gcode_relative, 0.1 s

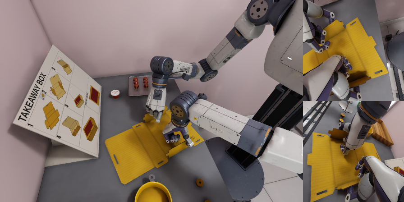R 467 -271 36, -8 -8 -99, 68 73 -11, 32, tips 16 14 109, 16 79 109, 6 43 74, -10 41 66, -21 39 59. L 463 -110 19, -8 55 -83, -12 82 56, 31, tips 16 -14 109, 16 -77 109, 6 -44 74, -10 -40 66, -21 -39 59. Base. Camera 742 92 593, -37 -59 -72, -85 52 1

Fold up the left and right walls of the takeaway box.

T1 G91 G1 X3.5 Y-2.4 Z5.0 A0.2 B-0.3 C-1.5 S31.9
T2 G91 G1 X-0.2 Y0.2 Z-1.7 A-1.1 B0.0 C0.0 S35.9
T2 M100 (thumb) -1.0 0.1 -0.2
